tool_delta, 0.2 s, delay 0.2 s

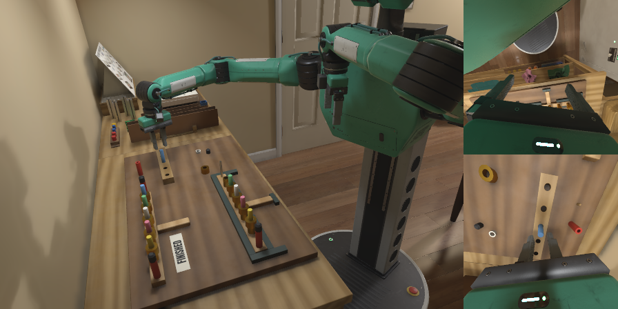R -317 554 1081, 0 100 0, -80 -1 -60, 28. L 266 384 882, 1 100 1, -6 1 -100, 110. Base. Camera 678, -4 50 87, 100 8 0

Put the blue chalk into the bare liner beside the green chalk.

R501500518500500496500 L500500500500500500500 B500500500
